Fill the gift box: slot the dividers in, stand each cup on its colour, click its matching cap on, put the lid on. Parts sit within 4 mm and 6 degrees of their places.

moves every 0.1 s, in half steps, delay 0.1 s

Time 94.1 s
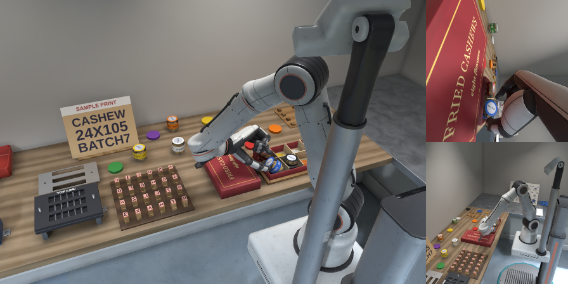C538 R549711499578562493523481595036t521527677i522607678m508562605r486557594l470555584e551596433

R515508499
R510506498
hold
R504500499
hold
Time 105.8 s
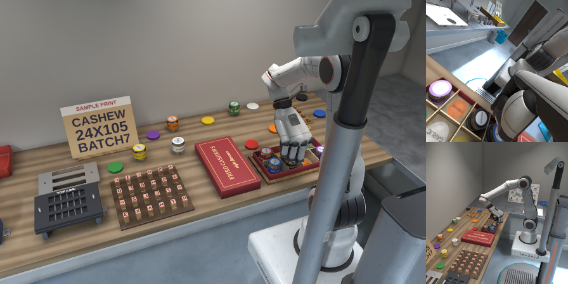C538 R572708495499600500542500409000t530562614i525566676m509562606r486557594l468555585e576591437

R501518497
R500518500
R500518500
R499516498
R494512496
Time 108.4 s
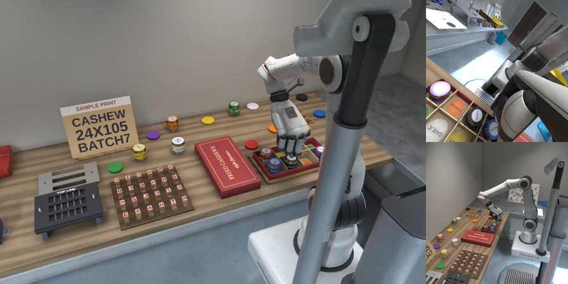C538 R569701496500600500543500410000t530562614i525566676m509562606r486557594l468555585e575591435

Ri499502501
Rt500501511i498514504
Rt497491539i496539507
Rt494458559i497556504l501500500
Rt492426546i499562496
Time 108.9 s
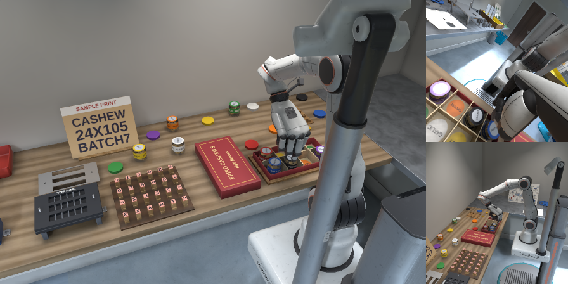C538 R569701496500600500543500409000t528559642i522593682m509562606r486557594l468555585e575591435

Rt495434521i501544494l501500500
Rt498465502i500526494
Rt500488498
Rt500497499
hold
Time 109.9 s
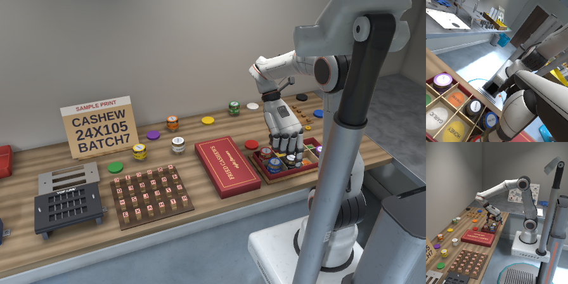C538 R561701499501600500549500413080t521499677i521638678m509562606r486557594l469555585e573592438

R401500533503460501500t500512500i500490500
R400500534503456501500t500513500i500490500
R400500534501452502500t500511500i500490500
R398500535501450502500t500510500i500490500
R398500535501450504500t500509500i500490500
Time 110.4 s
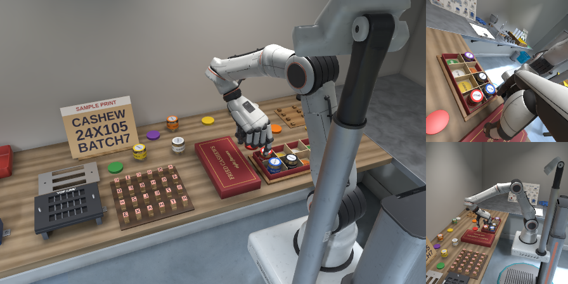C538 R533702509501600500580499440054t521516677i522621678m509562606r486557594l469555585e559597446

R400500534501450504500t500507500i500489500
R402500535503450503500t500502500i500496500
R400498536503448503500t500502500i500495500
R402498535501450502500i500496499m500500499r500500499
R400498536501450502500t500506499i500492499m500500497r500500497l501501498
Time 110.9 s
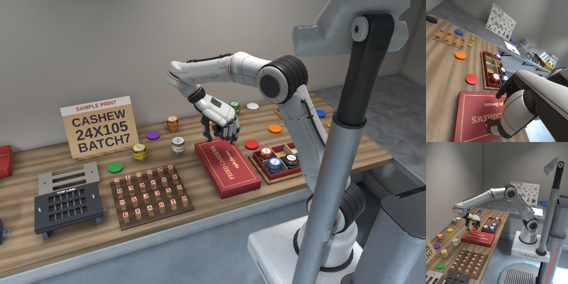C538 R505702518501600500599499484040t521524677i522610678m509562605r486557594l469555585e544605450

R400500536503452503500t500501500i500498500m501500500r499500500l501501500
R402498535503454503500i500501500m500500501r500500501
R402498535501458504500l500500501
R406500534501464504500
R422502530501472504500
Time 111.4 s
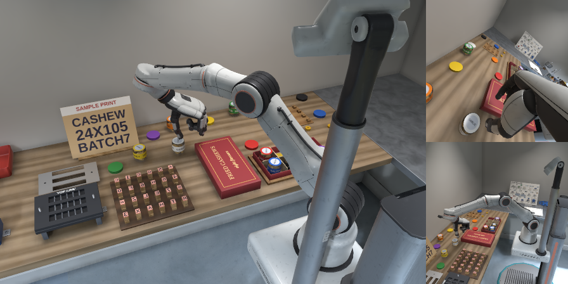C538 R477702527501600499597499526037t521526677i522607678m509562605r486557594l470556584e529618453

R444504522503484503500
R472502512503492503500
R493498505
hold
hold
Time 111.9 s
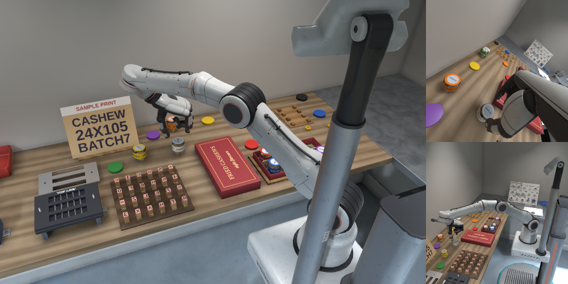C538 R466703531501600500593499537038t521526677i522607678m509562605r486557594l470556584e521627455

R502498499501500502500
hold
R502506499
R502518499
R504528499
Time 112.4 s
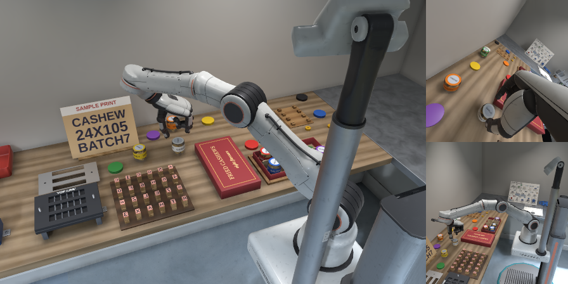C538 R466704531500600500593500537038t521526677i522607678m509562605r486557594l470556584e522627455

R502534499501500502500
R502532499
R504528499
R502516499
R502506499
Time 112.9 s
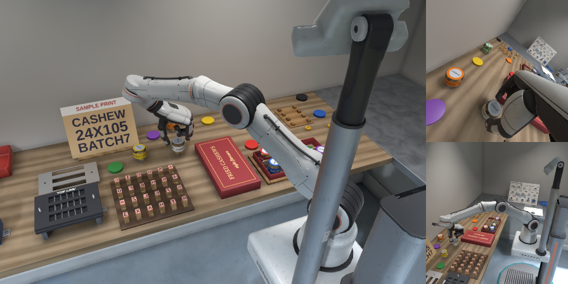C538 R466713531499600500593500537038t521526677i522607678m509562605r486557594l470556584e521628456

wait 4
R504496499
hold
hold
hold
R501498497500502500500t500506500i500496500
hold
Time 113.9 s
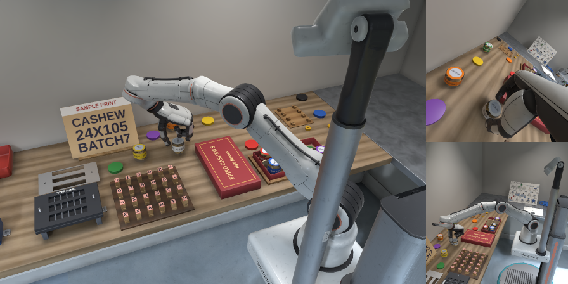C538 R466714531499600500593501537038t521526677i522607678m509562605r486557594l470556584e521628456

R504498499t500506500i500496500
Rt500505500i500496500
Rt500504500
Rt500505500i499496500
Rt500502499i499499500r500500499
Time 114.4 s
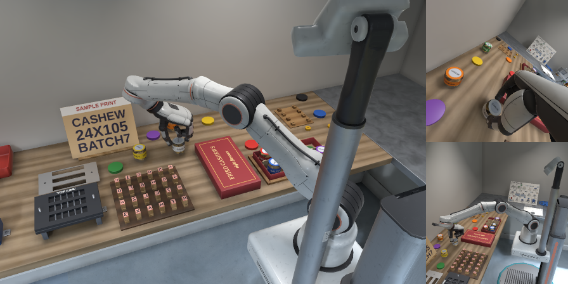C538 R466714531499600500593500536028t521533677i522602678m509562605r486557594l470556584e521628456

R502494499t500505499i500495499m500500498r500500497l501500498
R506472500t501508498i501491498m500500495r500500496l501501496
R516446498500504500500t501509498i501490498r500500496
R542432498500512500500t501510498m500500495r500500496l501501496
R569434496500520500500m500500496r500500496l501501497
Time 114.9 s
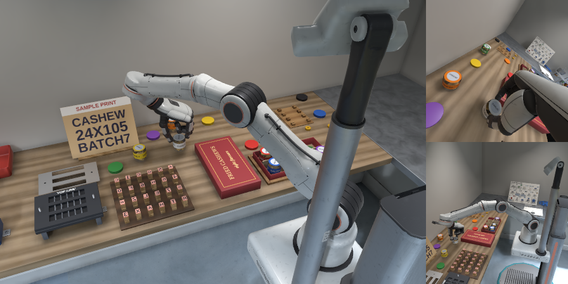C538 R467708531499600501594500535026t521535676i521601678m509562601r486557590l470556581e522626456

R592452497498524501500m500500496r500500496l500501497
R602472493498526501500m500500496r499501496l500500497
R609486495499530498500m500500496r499501496l500501497
R611490494499530498500m500500496r500501496l500501497
R610494492499532498500m500501496r500501497l500501497
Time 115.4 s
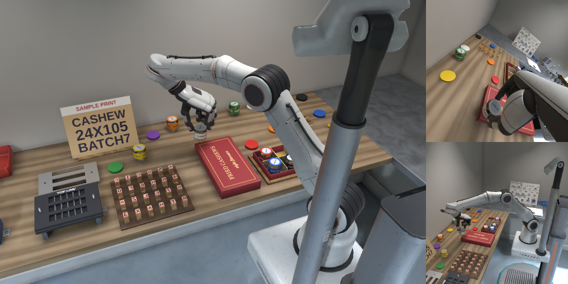C538 R491697531498600501599502513025t521535676i521601678m509562594r486558584l470558576e536612453

R608492493499532496500
R609492495497532497500t500509499m500502498r499502498l500501498
R609494495497532497500
R611494494499534498500
R610492492499534498500t500509498m500500499r500502499
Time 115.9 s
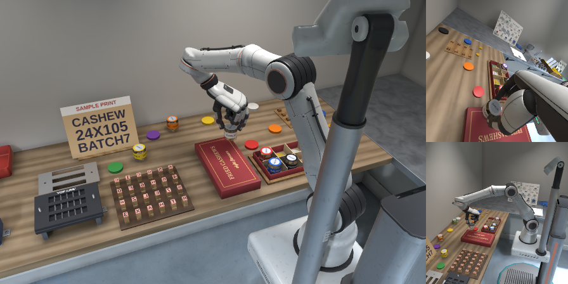C538 R520695530499600501599502483027t521535677i521601678m509564590r486559580l469559572e550603452

R610492492497534497500
R611494494497532497500
R609494495499530498500
R608494493499530498500
R608494493499530498500
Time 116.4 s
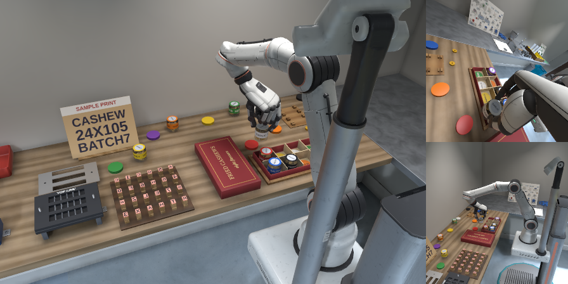C538 R549694529499600501589502454026t521535677i521601678m509564589r486561579l469560572e563598450

R606496494499528498500
R606508494499526498500
R593520494499522496500
R568534495499516496500
R535538498499508498500
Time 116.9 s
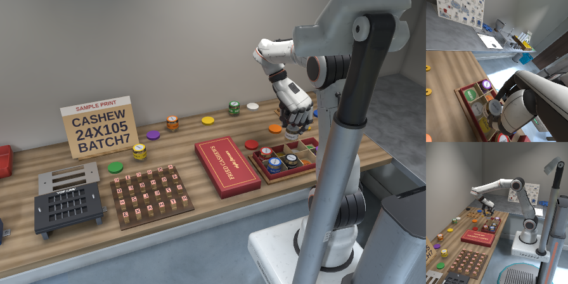C538 R578695527499600500575501434026t521535677i521601678m509564589r486561579l469560572e573596450

R514526497
hold
R499498498
hold
hold
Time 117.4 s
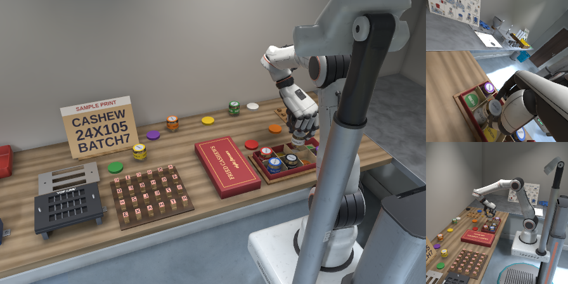C538 R582701527499600500572501431026t521535677i521601678m509564589r486561579l469560572e574597452

hold
hold
R499500498
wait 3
R501512502
R501528504500502500500
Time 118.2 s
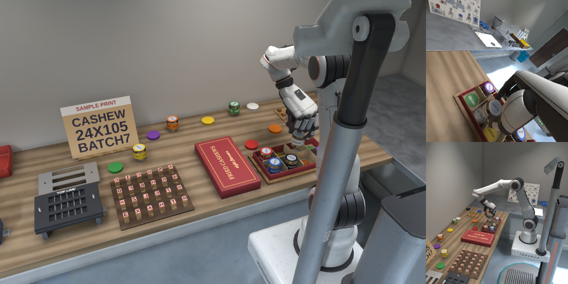C538 R582701527500600500572500431026t521535677i521601678m509564589r486561579l469560572e574597453

R501540504
R501542502
R502534499
R501522497
R501510497
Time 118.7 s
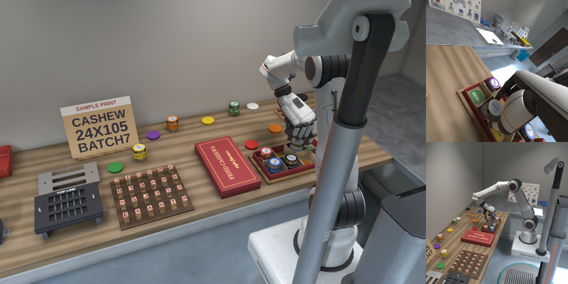C538 R582711528500600500572500430026t521535677i521601678m509564589r486561579l469560572e573600457

hold
hold
Rt500507499i501493499
Rt500502500i500498500
Rt500499500i500501500
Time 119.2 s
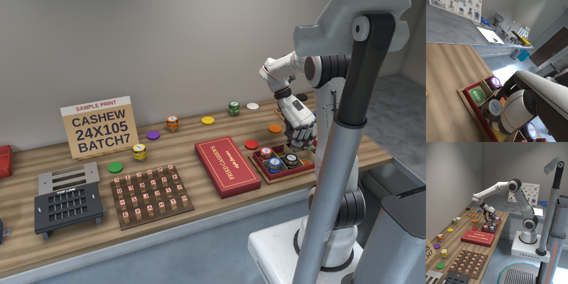C538 R582713528500600500572500430026t521535677i521601678m509564589r486561579l469560572e573600458

Rt500499500i500501500
R499496498t500498500i500502500
R499490498t500498500i500502500
R495468498500498500500
R484450497500494500500t500496500m500499504r500499502l500499502
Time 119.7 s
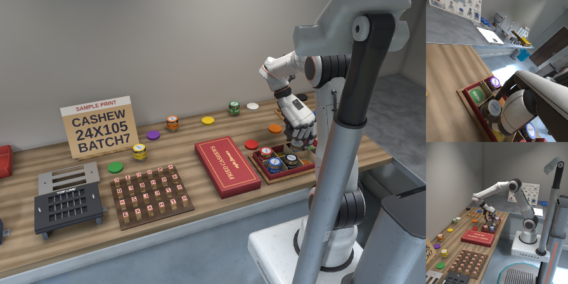C538 R582711528500600500572500430031t520532677i521604678m509564589r486561579l469560572e573600457

R451452494500486500500t501497500i500499500m500498509r500495505l501496504
R417468494500476500500i500499500m500497511r500499507l500498506
R395484493500470500500m500499510r500499505l502497506
R389494493500470500500t500499500m500500507r500502506l501499508
R392498494500468500500m500500503r500501505
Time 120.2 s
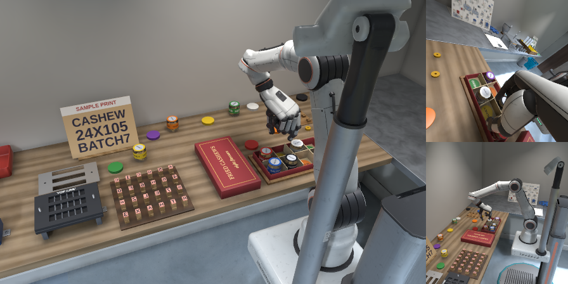C538 R562702527500600500584500446032t521529677i521604678m509561602r486558587l470556579e568598452

R392500494500466500500m500501503r500500503
R394500494501464502500r500499502
R394500494501464502500r500499502
R394500494501462502500
R391500492501462504500r500499502
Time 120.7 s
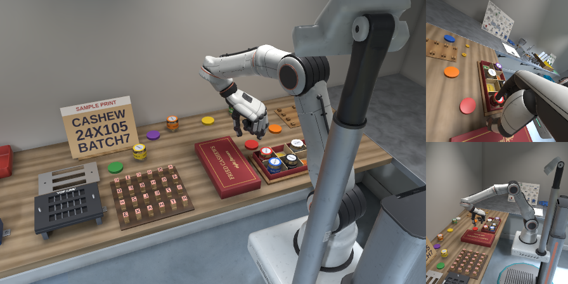C538 R532702525501600500597499476033t521528677i521604678m509562605r486558592l470555584e556600450

R392498494501460504500
R394498494501460502500
R392498494501460502500l500500501
R394500494501460502500
R392500494499460504500
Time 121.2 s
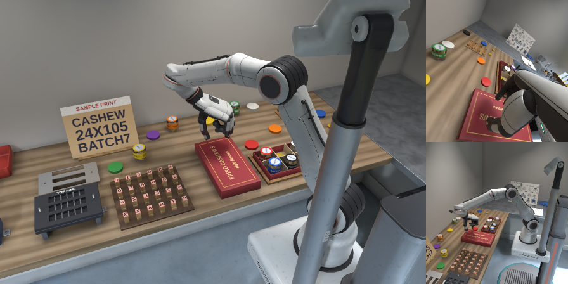C538 R502702524501600500599499514033t521528677i521604678m509562605r486557594l469555585e543605448

R392498496499460504500
R392498496501462504500l501500500
R392498494501462502500
R394498496501462502500
R392498496501464504500
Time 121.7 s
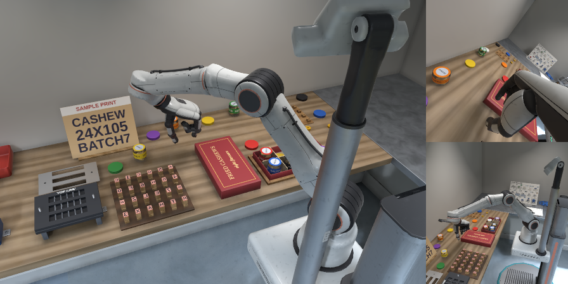C538 R471702522502600500587499549033t521528677i521604678m509562605r486557594l470555585e530613447

R392500496501466504500
R392500494501466504500
R394498496501470504500
R399498498501474504500
R416504498499480504500
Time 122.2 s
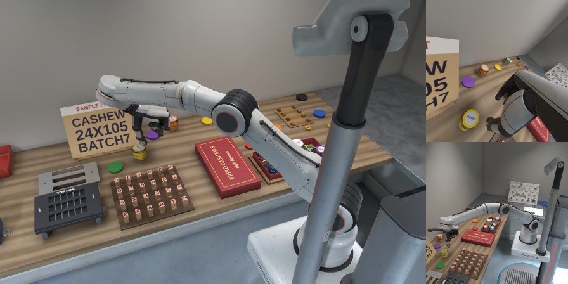C538 R441702520501600500569499573033t521528677i521604678m509562605r486557594l470555585e516627446

R441506500499488504500
R469502503501494504500
hold
hold
hold
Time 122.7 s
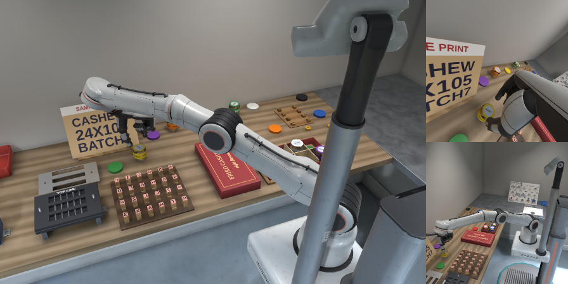C538 R430703520500600501562499578033t521528677i521604678m509562605r486557594l470555585e507642447

R502498499
hold
R504506499t500497500i500503500
R504518499
R504528499i500503500
R504534499498500501500
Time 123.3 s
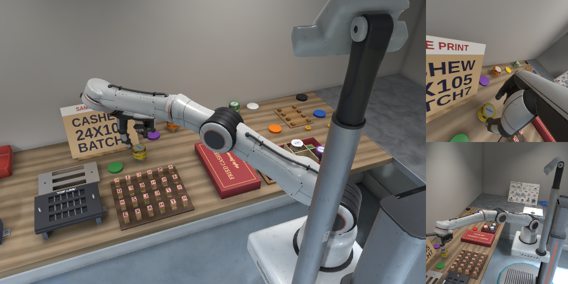C538 R430705520500600500562500578037t521526677i521606678m509562605r486557594l470555585e508642447

R502534499
R502528499
R504518499
hold
hold
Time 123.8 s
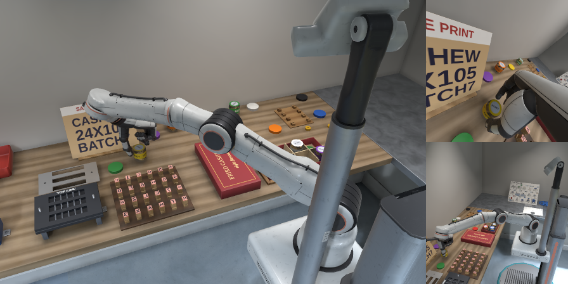C538 R430714520500600499562501578038t521526677i521608678m509562605r486557594l470555585e507643448

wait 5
R504496499
hold
hold
hold
Rt500506500i500496500
hold
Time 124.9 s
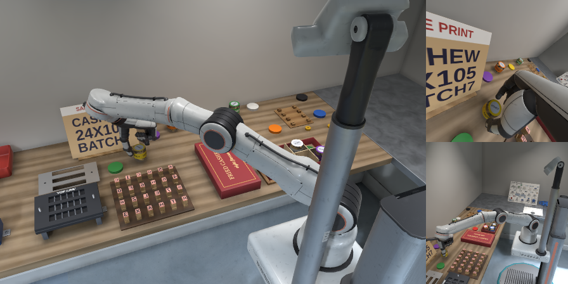C538 R430714520499600500562501578038t521526677i521608678m509562605r486557594l470555585e508642448

R504498499500502500500t500506500i500496500
Rt500505500i500496500
Rt500504500i500496500
Rt500504500i500496500
Rt501501500i500499500
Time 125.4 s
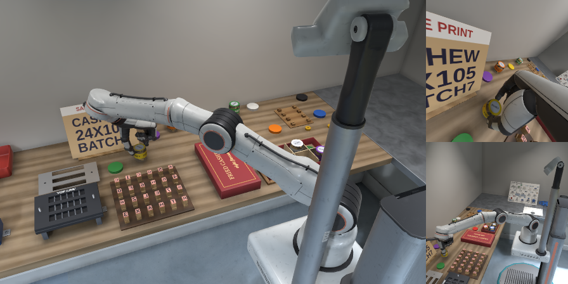C538 R430714520500600500563501578027t521534677i522602678m509562605r486557594l470555585e507643448

R502492499t501505499i500495499m500500498r500500498l500500498
R502470499500498500500t501508498i501492498m500499495r500500496l501500496
R508444499501496502500t501509498i501491498r500500496
R530432500501494502500t500510498i501490499m500500495r500500496l501501496
R553436500500494500500m500500495r500500496l501501496
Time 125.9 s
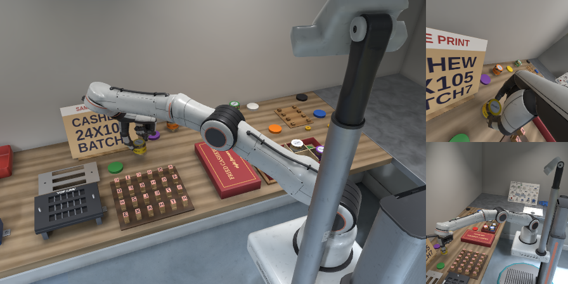C538 R431706520499600500561501579025t522535676i522601678m509561601r486557590l470555581e508640447

R568456499500494500500r500500496
R578476498500492500500m500500496r499501496l500501497
R586490497499492498500m500500496r499501496l500501497
R596492500501492497500
R604494499501490497500i501491498m500501496r500501496l500501497
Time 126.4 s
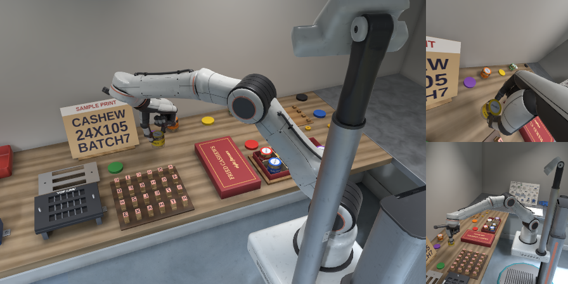C538 R451698520499600500555501583025t521535676i522601678m509562594r486558584l470557576e525615443

R607492497499490498500
R609492497499490498500
R610492499500490500500t501510498m500502498r499502499l500501499
R607492497499488498500
R610490499501488497500
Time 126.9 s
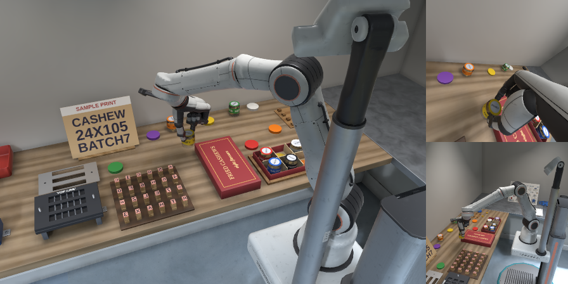C538 R480697520498600500546501589026t521535676i522601678m509564589r486559580l469559573e548597435

R608490499501488497500r500502499
R607492497499488498500
R607492497499490498500
R608492499501490497500
R606492500501488497500
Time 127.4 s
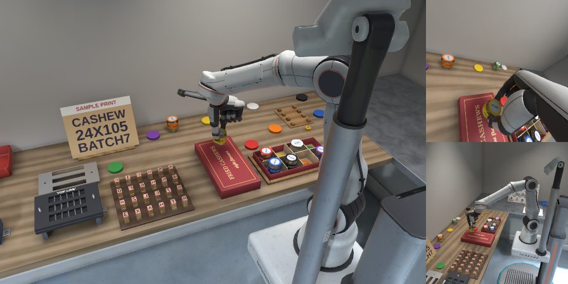C538 R509695520499600500535501594026t521535676i522601678m509564589r486561579l469559572e570589423

R607492497499488498500
R608492499500490500500
R606492500502490499500
R606492498501490497500
R604492499501492497500
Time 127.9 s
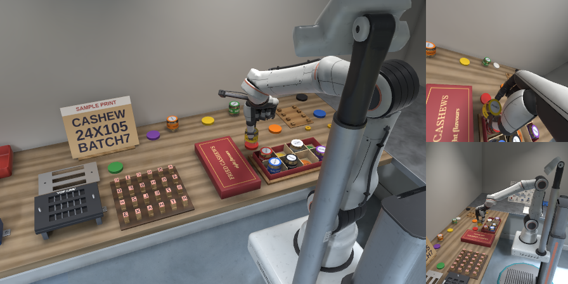C538 R539693521498600500524500597026t521535676i522601678m509564589r486561579l469559572e585588407

R604496499501492497500
R599506498499492498500
R589520500499492498500
R558536501
R525540499501498497500
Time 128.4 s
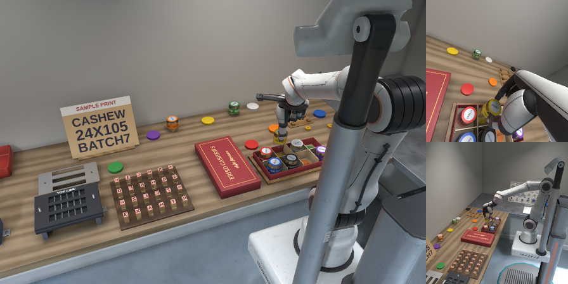C538 R565696521499600500516500599026t521535676i522601678m509564589r486561579l469559572e586589395

R506528500
hold
hold
hold
hold
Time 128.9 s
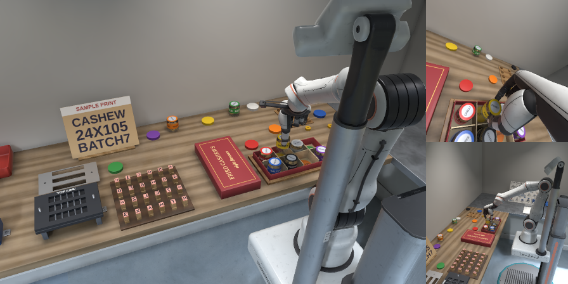C538 R567700521500600500515500599026t521535676i522601678m509564589r486561579l469559572e584589397

hold
R500500500
hold
R500500500
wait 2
R501514502
R499532503
R498542501501500502500
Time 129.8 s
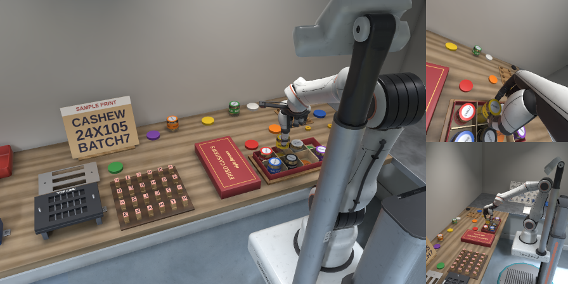C538 R566702521500600500515500599026t521535676i522601678m509564589r486561579l469559572e584589398

R500542500
R502536499
R502524499
R502510499
hold
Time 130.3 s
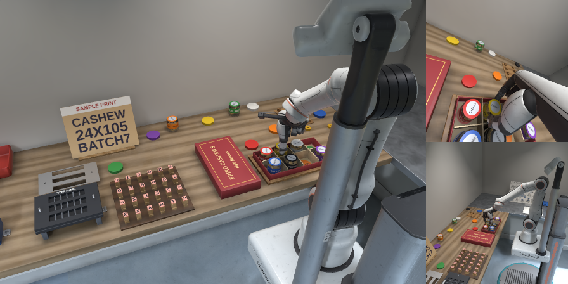C538 R566712521499600500515500599026t521535676i522601678m509564589r486561579l469559572e583588405

hold
R500500500t502509498
Rt502508499i501492499
Rt500503500i500497500
Rt499500500i500501500
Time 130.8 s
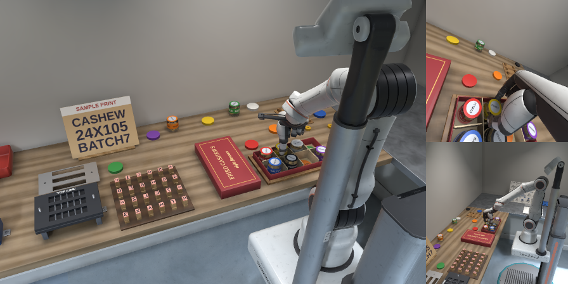C538 R566712522499600501515500599026t521535676i522601678m509564589r486561579l469559572e583588406

R502500499500502500500t500499500
Rt500498500i500502500
R500498500t500497500i500502500
R499494498500498500500t500497500i500502500
R494478502t500497500
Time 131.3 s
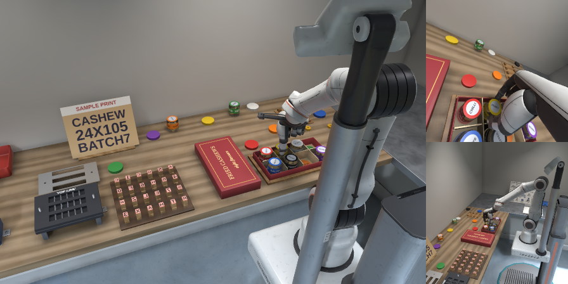C538 R566712522499600500516500599030t521533677i522604678m509564589r486561579l469559572e583588406

R486460507t500497500i500499500m500498507r500497504l501497504
R458454519500502500500i500499500m500497511r500496506l501496505
R431460531500504500500m500497511r500497509l500499506
R414476539500506500500m500500508r500499505l501499504
R409490541500506500500m500501505r500500503
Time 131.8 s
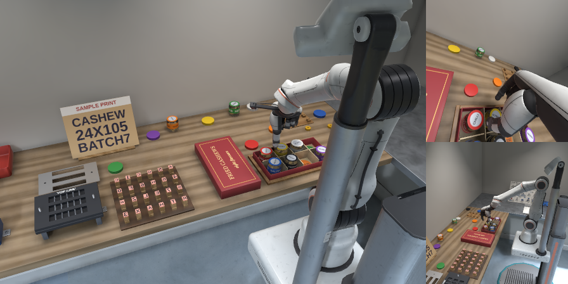C538 R557703525499600501517499599032t521529677i522604678m509561599r486557586l469556577e584588406

R409498541500506500500m500501504r500500503l501500502
R409498541500506500500l500500502
R407498542501506502500r500500503l500500502
R409500541501506502500r500500503l500500502
R409500541501506502500l501500503
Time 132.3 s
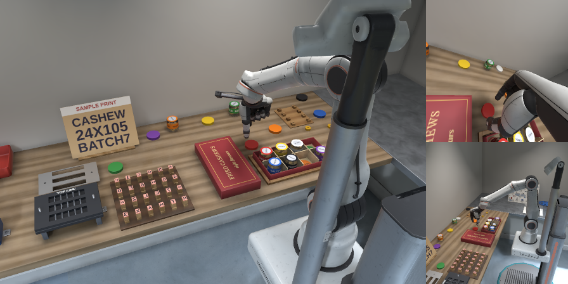C538 R531702537500600500524500597033t521529677i522604678m509562605r486557591l469556582e575589425

R411498541501506502500
R411498541503506501500r500500501
R411498541503506501500
R409498541501506502500
R409498541501506502500
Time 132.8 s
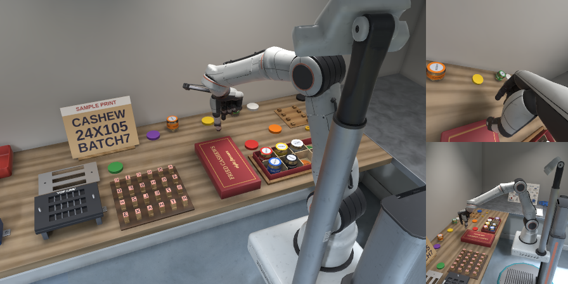C538 R505702548500600500530500595033t521529677i522604678m509562605r486557594l470556584e559595441

R411500541501506502500
R411498541503506501500
R411498541503506501500
R408498540503506501500
R416498539501506502500
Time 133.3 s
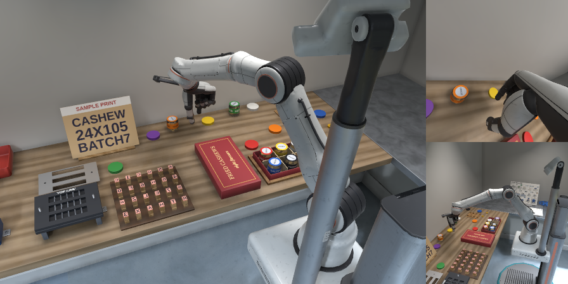C538 R480702560501600500536500593033t521529677i522604678m509562605r486557594l470556584e541610455

R424498536501504504500
R435498532503504503500
R446500526
R460502519
R484500510
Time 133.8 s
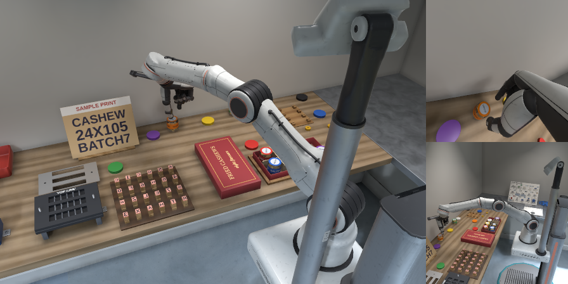C538 R459703569501600500540500591033t521529677i522604678m509562605r486557594l470556584e526632466

R499496503
hold
hold
hold
hold
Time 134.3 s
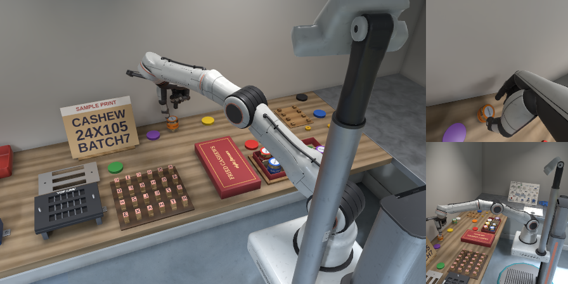C538 R457703570500600501540499592033t521529677i522604678m509562605r486557594l470556584e524636467

R506496498
R505496496
hold
hold
hold
R502510499t501496500i500504500
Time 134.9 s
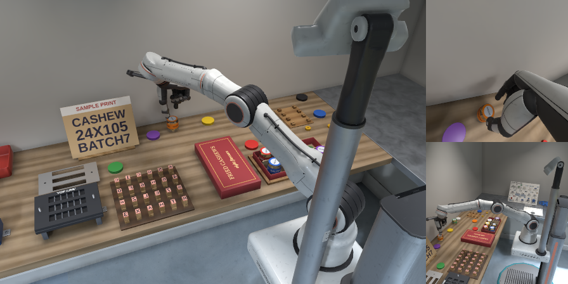C538 R457703570500600501540499592033t521529677i522604678m509562605r486557594l470556584e525635466

R502524499498500501500
R503534497
R503534497t500499500
R501530497
R502524499
